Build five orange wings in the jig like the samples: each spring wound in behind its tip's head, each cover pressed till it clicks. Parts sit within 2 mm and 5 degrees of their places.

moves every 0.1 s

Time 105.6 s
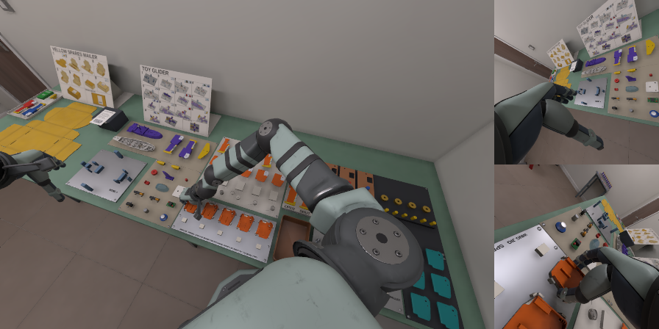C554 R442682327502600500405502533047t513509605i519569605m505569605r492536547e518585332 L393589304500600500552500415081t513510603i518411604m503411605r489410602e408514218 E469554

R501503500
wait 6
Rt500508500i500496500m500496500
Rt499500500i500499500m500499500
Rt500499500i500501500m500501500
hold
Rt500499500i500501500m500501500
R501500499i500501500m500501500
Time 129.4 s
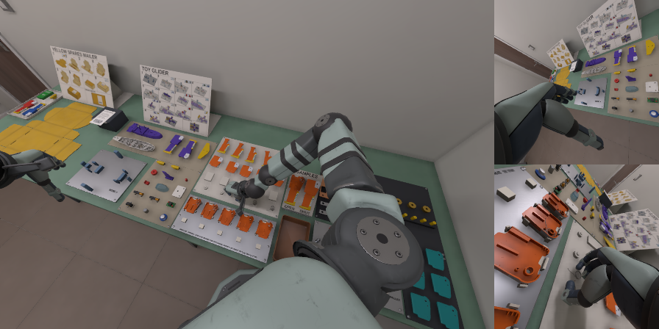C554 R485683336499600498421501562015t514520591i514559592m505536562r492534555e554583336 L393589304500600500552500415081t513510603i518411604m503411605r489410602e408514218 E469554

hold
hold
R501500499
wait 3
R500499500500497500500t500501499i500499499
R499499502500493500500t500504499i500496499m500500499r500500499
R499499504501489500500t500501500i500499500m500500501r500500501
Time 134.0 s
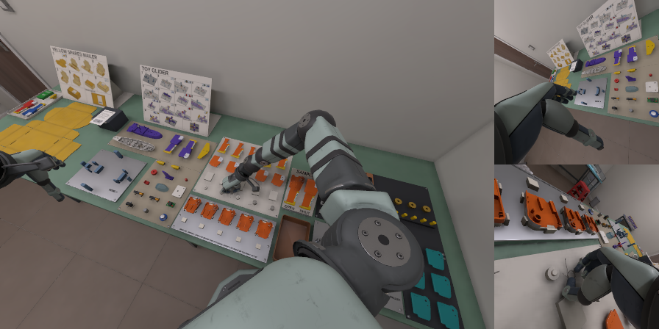C554 R482688345501600498402501483006t515525591i515551592m505536562r492534556e544582337 L393589304500600500552500415081t513510603i518411604m503411605r489410602e408514218 E469554

Rt499499499i500499499
Rt500502498i501497498m500500499r500500498
Rt500503497i500497497m501500497
R501499499t500505498i500496498r500500497
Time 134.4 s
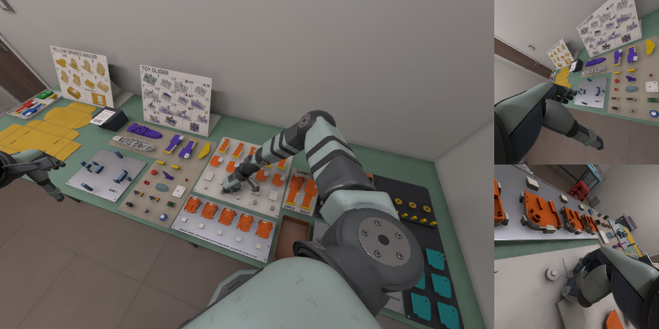C554 R482688344501600498402501483005t515525590i516550592m505536561r492534554e544582337 L393589304500600500552500415081t513510603i518411604m503411605r489410602e408514218 E469554

R501497499t500504499m500500497
R501493499t500503499m500500497r500500498
R500487499t500501500i500498500r500500498
R500479498
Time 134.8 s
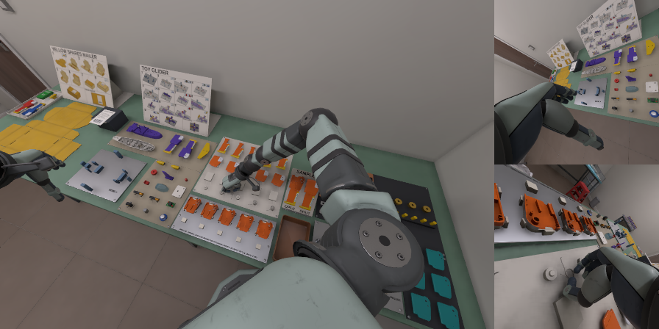C554 R482686344501600498402501483004t515526590i515549591m505536557r492534552e545580337 L393589304500600500552500415081t513510603i518411604m503411605r489410602e408514217 E469554

R501473495500503500500t500502499m500501499r500501498
R502479489500509500500t500503499i500497499r500501499
R502490481500514500500
R502498478500518500500m500500501e513502499
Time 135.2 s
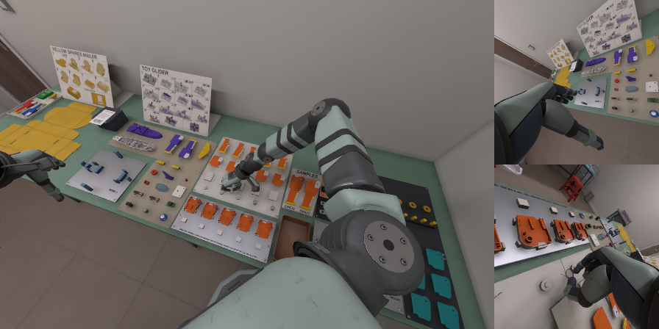C554 R482678340501600498400501494004t515526590i515549592m505537556r492535550e550574337 L393589304500600500552500415081t513510603i518411604m503411605r489410602e408514218 E469554

R502499477500519500500e512505498 Le499500503
R502500477500519500500e510505499
R502499477500519500500e506506499 Le499498503
R503501476500519500500
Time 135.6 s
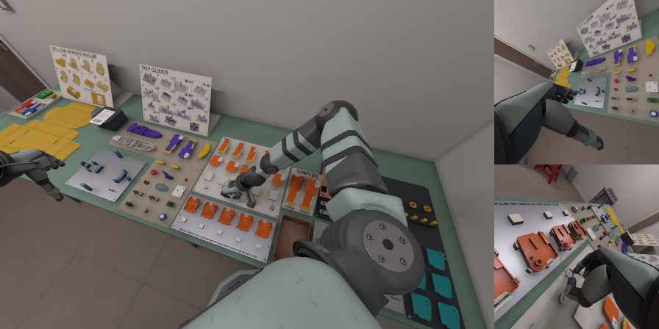C554 R483678331501600497402501521004t515526590i515549592m505537557r492535550e554575336 L393589304500600500552500415081t513510603i518411604m503411605r489410602e408514217 E469554

R502499478500518500500
R503503479500517500500
R502505481500516500500
R502506484500513500500
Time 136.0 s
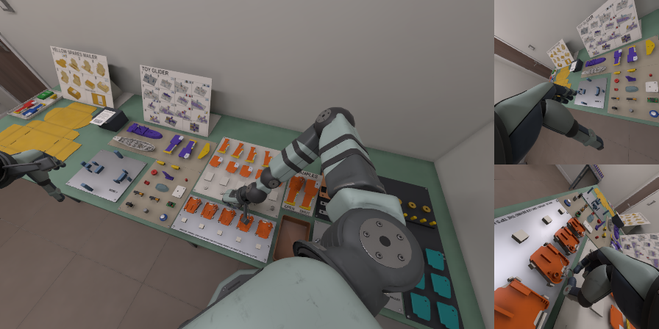C554 R484679323500600497411501545004t515526590i515549592m505537557r492535550e553580336 L393589304500600500552500415081t513510603i518411604m503411605r489410602e408514218 E469554

R501505488501510500500
R501503492501506500500
R501502495500503500500
hold
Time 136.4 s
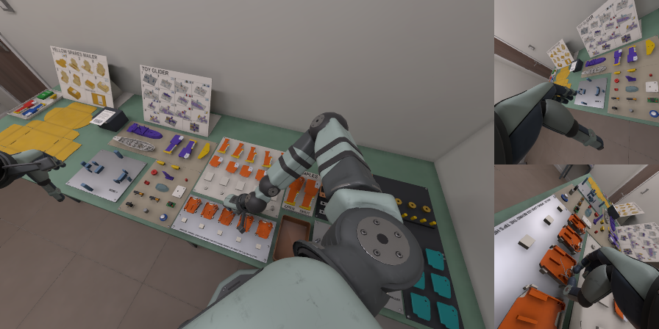C554 R484681319500600498416501554004t515526590i515549592m505537557r492535550e552583336 L393589304500600500552500415081t513510603i518411604m503411605r489410602e408514218 E469554

hold
hold
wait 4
R501500499500506500500
R502501499500512500500
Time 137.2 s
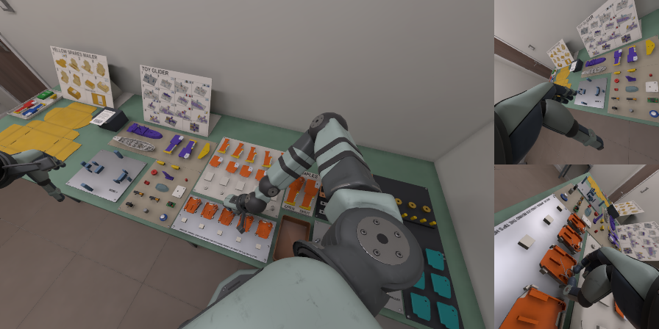C554 R484681319500600497417501556004t515526590i515549592m505537557r492535550e551584336 L393589304500600500552500415081t513510603i518411604m503411605r489410602e408514218 E469554

R502501499500515500500e497509499
R502501499501515500500
R503501500501515500500
R502501499500514500500
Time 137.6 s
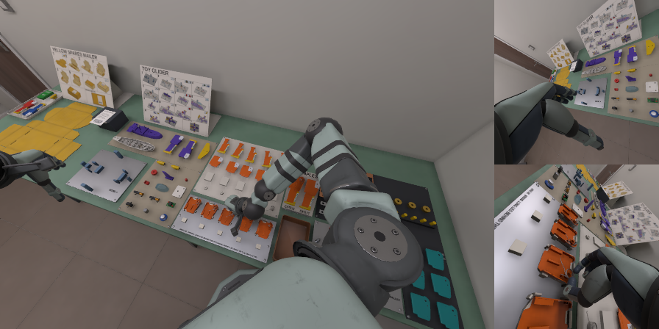C554 R485682319500600498431501573004t515526590i515549592m505537557r492535550e550587335 L393589304500600500552500415081t513510603i518411604m503411605r489410602e408514218 E469554

R502502499500509500500
R501502500
hold
hold
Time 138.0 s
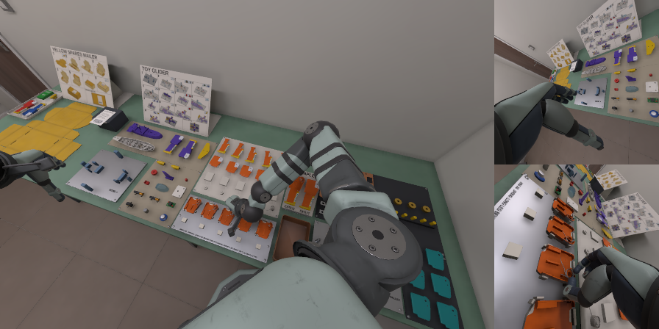C554 R485683319500600498437501578004t515526590i515549592m505537557r492535550e549589335 L393589304500600500552500415081t513510603i518411604m503411605r489410602e408514218 E469554

R500500499
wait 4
R501499499500499500500
R501500500500497500500
R501500500
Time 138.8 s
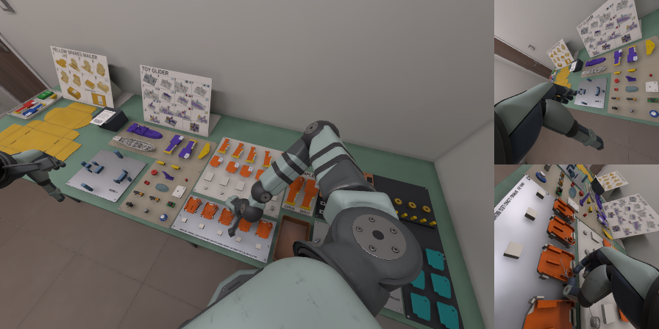C554 R485683320500600498436501577004t515526590i515549592m505537557r492535550e549589335 L393589304500600500552500415081t513510603i518411604m503411605r489410602e408514218 E469554

hold
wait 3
Rt500501500i500498499
Rt499500500i500499500
Rt500499500i500501500
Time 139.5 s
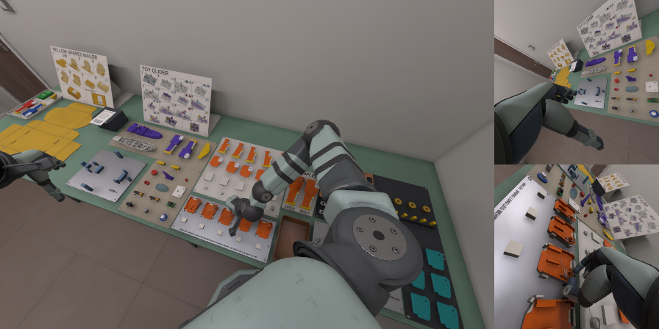C554 R485683320500600498435501576004t515526590i515549592m505537557r492535550e549589335 L393589304500600500552500415081t513510603i518411604m503411605r489410602e408514218 E469554

hold
Rt501498500i500502500
Rt500496500i499506500m500500502r500499502
Rt499493501i499509499m500500504r500499504
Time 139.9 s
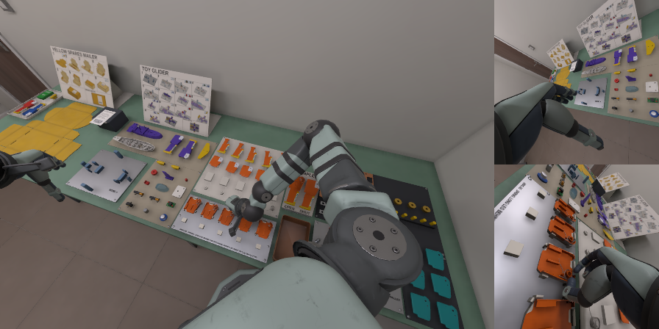C554 R485683320500600498435501576007t515524590i515551592m505537558r492535551e549589335 L393589304500600500552500415081t513510603i518411604m503411605r489410602e408514218 E469554

Rt499495500
Rt499498500m500500503r500500503
hold
R501497499t500501500
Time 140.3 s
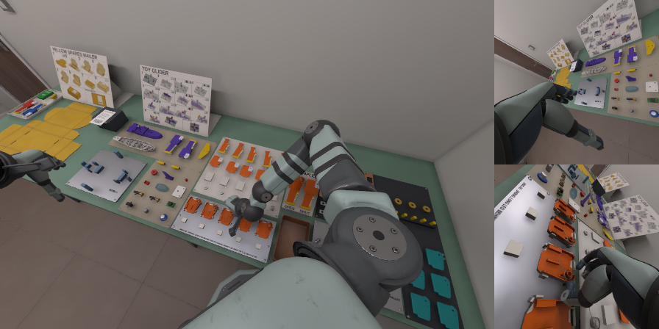C554 R485683320500600498435501576015t514519590i514558591m505537562r492534555e549589335 L393589304500600500552500415081t513510603i518411604m503411605r489410602e408514218 E469554

R501492499r500500501
R502485500500499501500
R504478501500497500500
R510480504500494500500e521483500
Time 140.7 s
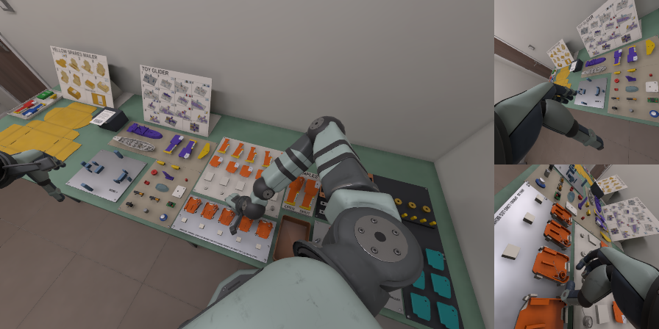C554 R486677320499600498434501575015t514520590i514559591m505537562r492534556e552585336 L393589304500600500552500415081t513510603i518411604m503411605r489410602e408514218 E469554

R516489508500489500500e531486496
R521497511500486500500e537489493
R523499512500484500500e536490491
R523499512500484500500e533492489
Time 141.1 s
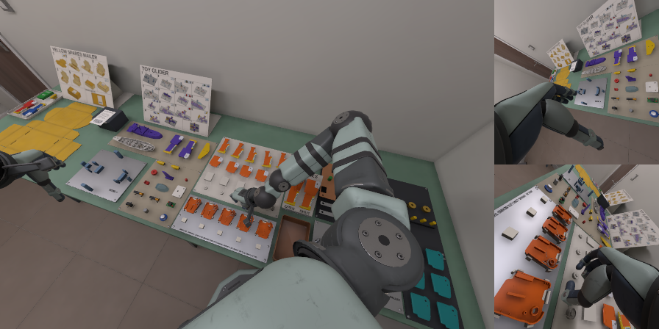C554 R493674324500600498421502562015t514520590i514559591m505537562r492534556e565580333 L393589304500600500552500415081t513510603i518411604m503411605r489410602e408514218 E469554

R522500512500483500500
R522503512501484500500
R521510511501485500500
R518514509500487500500
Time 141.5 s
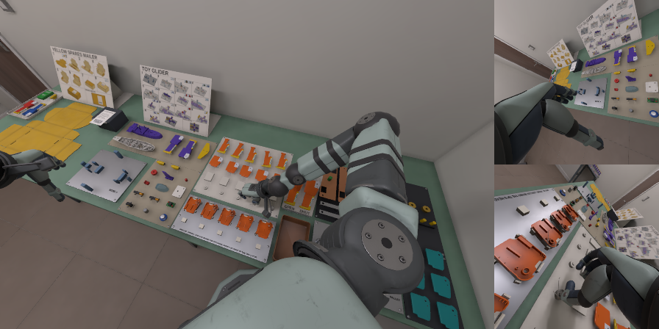C554 R502676330500600498409501542015t514520590i514559591m505537562r492534556e576578329 L393589304500600500552500415081t513510603i518411604m503411605r489410602e408514218 E469554

R514515506500490500500
R509511504500494500500
R505506502500496500500
R502502501
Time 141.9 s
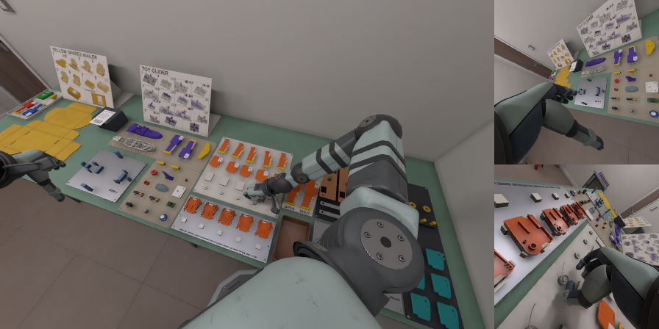C554 R507681332500600498406501533015t514520590i514559591m505537562r492534556e577579328 L393589304500600500552500415081t513510603i518411604m503411605r489410602e408514218 E469554

hold
hold
hold
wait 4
R500503498
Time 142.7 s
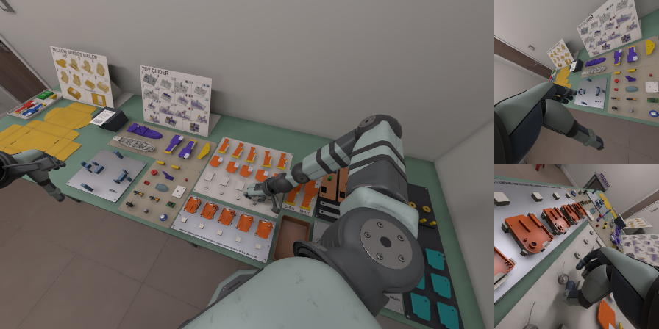C554 R507681332500600498405501532015t514520590i514559591m505537562r492534556e577579328 L393589304500600500552500415081t513510603i518411604m503411605r489410602e408514218 E469554

R500506498500501500500
R500509499
R500510500
R500509499
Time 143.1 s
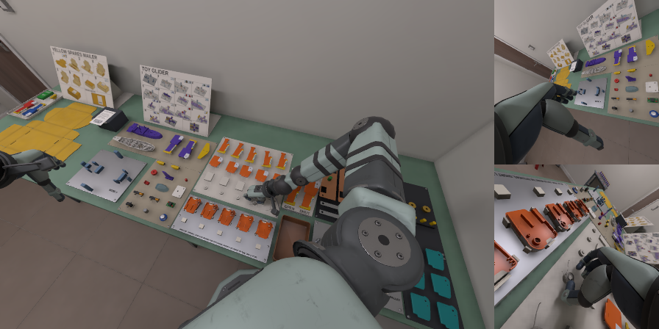C554 R507686332500600498405501533015t514520590i514559591m505537562r492534556e575581329 L393589304500600500552500415081t513510603i518411604m503411605r489410602e408514218 E469554

R500505499
hold
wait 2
Rt500503500i500497500
Rt501505500i501495500
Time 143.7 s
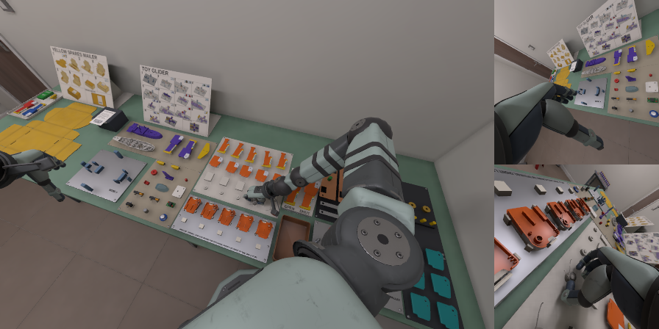C554 R507686332500600498405501532014t514520591i514558591m505537562r492534556e574582329 L393589304500600500552500415081t513510603i518411604m503411605r489410602e408514218 E469554

hold
Ri501495500
Rt500502500i500496500
Ri500496500
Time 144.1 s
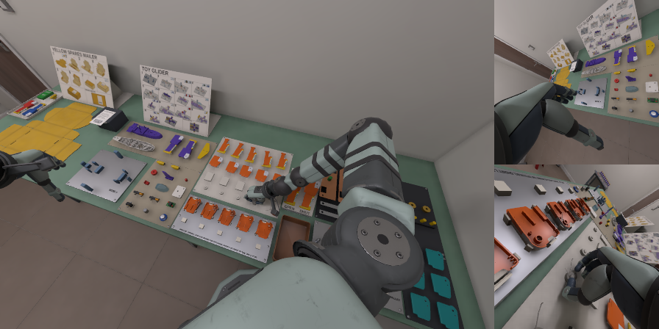C554 R507686332500600498405501532007t515525591i515552591m505537562r492534556e574582329 L393589304500600500552500415081t513510603i518411604m503411605r489410602e408514218 E469554

Rt499497500i500495500
Rt500500499i500499499
Rt500503498i500497498m500500498r500500498
Ri500499498m500500497
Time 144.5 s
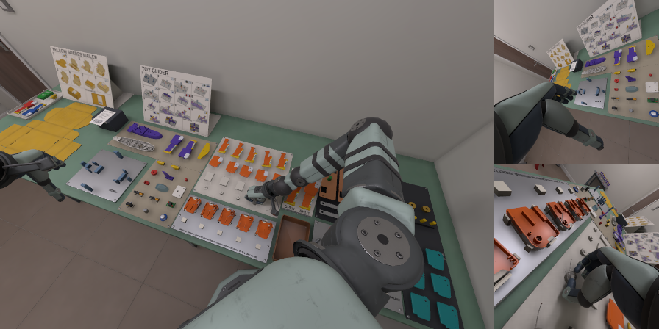C554 R507686332500600498405501533006t514524590i515550591m506537562r492534555e574582329 L393589304500600500552500415081t513510603i518411604m503411605r489410602e408514218 E469554

Rt501505499i501497499r500500497
R500498499t501504499m500500497
R500496499m500500497r500500498
R500493499i500496499r500500498
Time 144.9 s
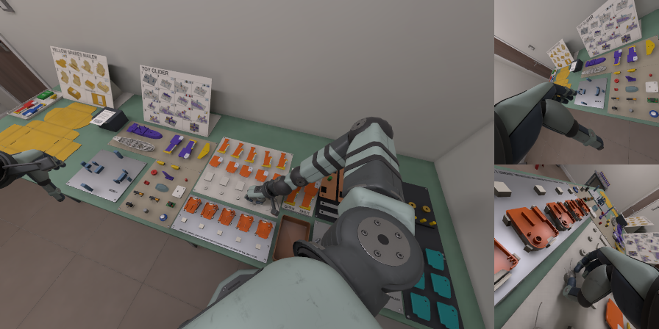C554 R507686332500600498405501532006t515525590i516550591m506537558r492534552e575581329 L393589304500600500552500415081t513510603i518411604m503411605r489410602e408514218 E469554

R500488498
R500481497m500500498r500500498
R498480489500498500500
R494486476500496499500
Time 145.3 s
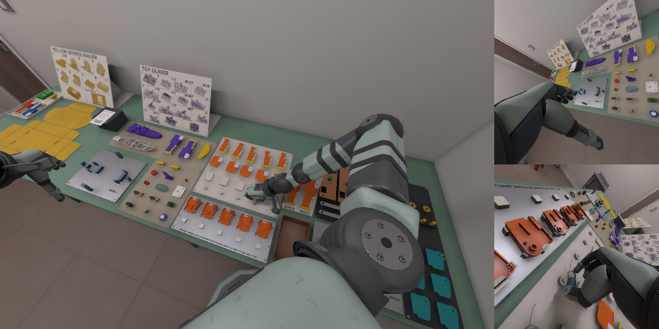C554 R507679330500600498405501532005t515525590i515550592m506537555r492534550e578578328 L393589304500600500552500415081t513510603i518411604m503411605r489410602e408514218 E469554

R492494467500495499500i501496498m500501499r500501498
R491500465500495499500e493508503
R492504469500495500500
R494506476500496500500
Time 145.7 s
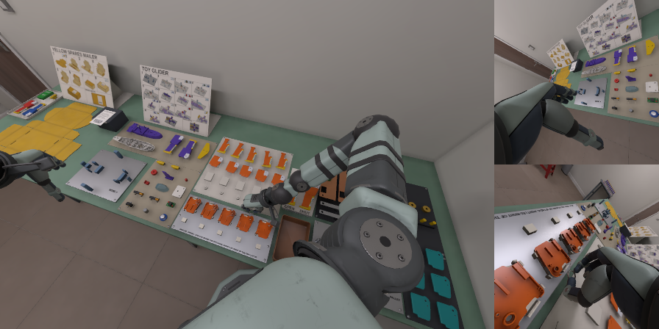C554 R503679317501600498403502525006t515525590i515550592m506538554r492535548e576580329 L393589304500600500552500415081t513510603i518411604m503411605r489410602e408514218 E469554

R496505484
R498503491500499500500
R499502495
hold
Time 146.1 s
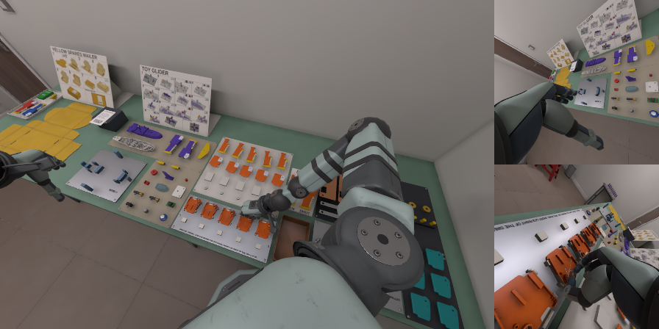C554 R502680313501600498403502523006t515525590i515550592m506538554r492535548e574582330 L393589304500600500552500415081t513510603i518411604m503411605r489410602e408514218 E469554

hold
hold
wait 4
R501501499500493500500
R501504499500487500500
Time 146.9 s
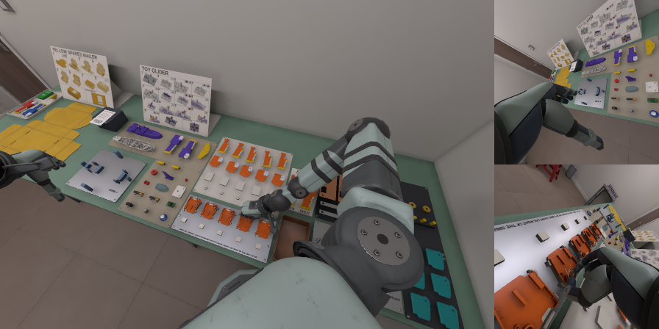C554 R502681313501600498402502519006t515525590i515550592m506538554r492535548e573582330 L393589304500600500552500415081t513510603i518411604m503411605r489410602e408514218 E469554

R501504499500490500500
R501503499
hold
hold
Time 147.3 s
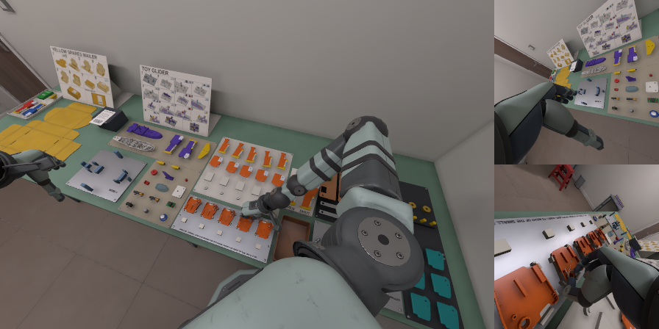C554 R502682313501600498401502511006t515525590i515550592m506538554r492535548e572581330 L393589304500600500552500415081t513510603i518411604m503411605r489410602e408514218 E469554

R500500499
hold
R500500499
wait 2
Rt500502500i500498499
Rt500501500i500499500
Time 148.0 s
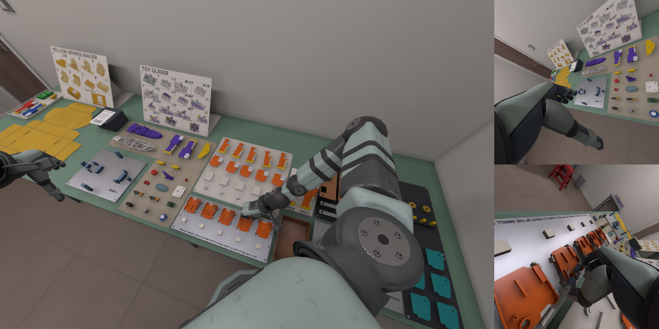C554 R502682313502600498401502511006t515525591i515550592m506538554r492535548e572582330 L393589304500600500552500415081t513510603i518411604m503411605r489410602e408514218 E469554

Rt500499500i500501500
hold
Rt500498500i500502500
Rt499496500i499506500m500499503r500499503
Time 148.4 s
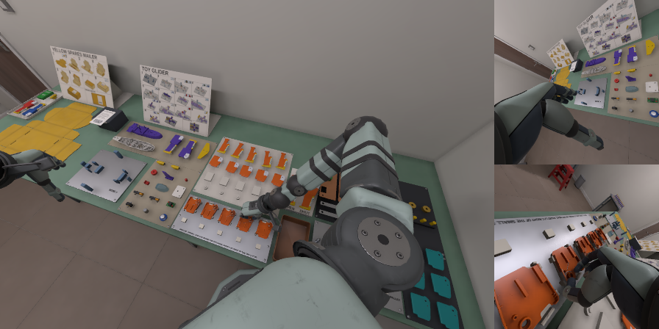C554 R502682313502600498401502511007t515525591i515551592m506538554r492535548e572582330 L393589304500600500552500415081t513510603i518411604m503411605r489410602e408514218 E469554

Rt499494500i499508500m500500505r500499505
Rt499496500m500500505
Rm500500505r500500504
Rr500500503
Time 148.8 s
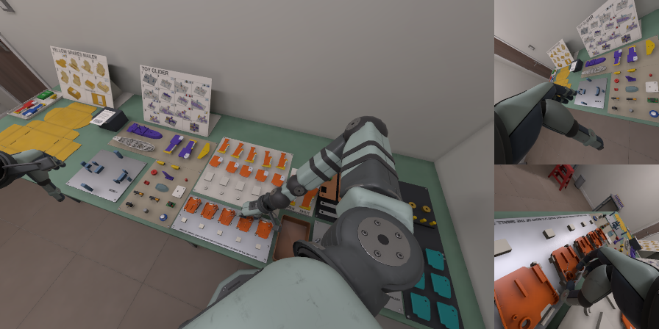C554 R502682313502600498401502511016t514520591i514559592m506537560r492534553e572582330 L393589304500600500552500415081t513510603i518411604m503411605r489410602e408514218 E469554

R500496499
R500491499
R504485501
R509479504501502500500
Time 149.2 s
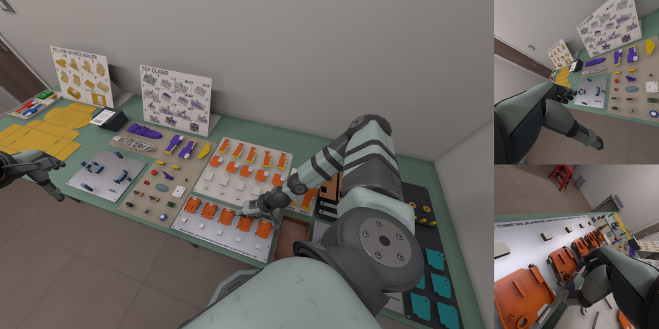C554 R503679313502600498401502511016t514520591i514559592m506537562r492534555e574579330 L393589304500600500552500415081t513510603i518411604m503411605r489410602e408514218 E469554

R519480509501505500500
R532489516500508501500
R540500520500510501500m500500501
R540507521500510500500
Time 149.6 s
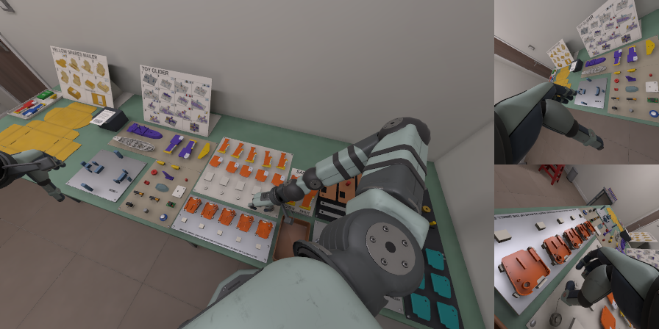C554 R514675320501600498402501521016t514520591i514559592m506537562r492534555e589576321 L393589304500600500552500415081t513510603i518411604m503411605r489410602e408514218 E469554

R532512517500508500500
R522515512501506500500
R513513507501504500500
R507509503
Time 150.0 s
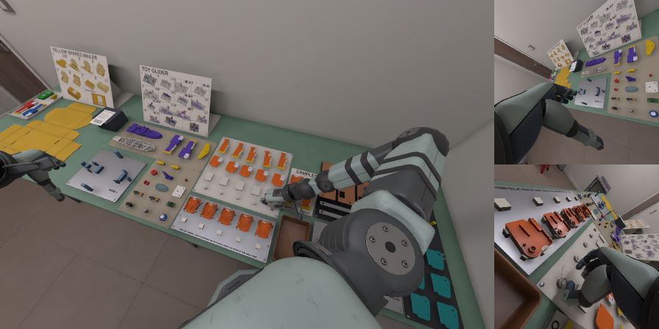C554 R524680326500600499405501530016t514520591i514559592m506537563r492534555e594577316 L393589304500600500552500415081t513510603i518411604m503411605r489410602e408514218 E469554

R503504501500501500500
hold
hold
hold
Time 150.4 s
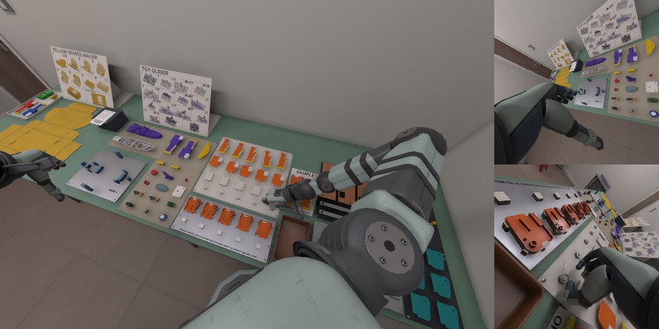C554 R525681326500600499405501531016t514520591i514559592m506537563r492534555e593578316 L393589304500600500552500415081t513510603i518411604m503411605r489410602e408514218 E469554

hold
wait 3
R500502499500501500500
R500505499499501500500
R500509499499501500500
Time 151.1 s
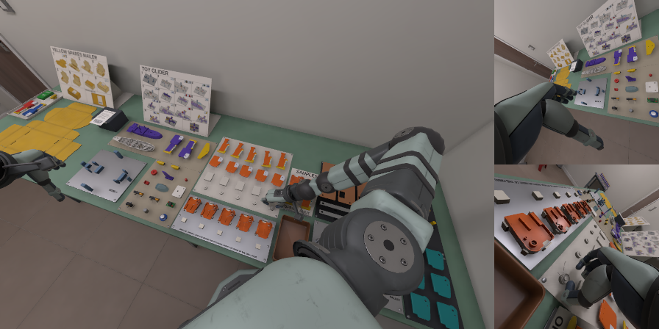C554 R525682326500600498405501532016t514520591i514559592m506537563r492534555e592578317 L393589304500600500552500415081t513510603i518411604m503411605r489410602e408514218 E469554

R500510499
R500508499
R500505499
hold
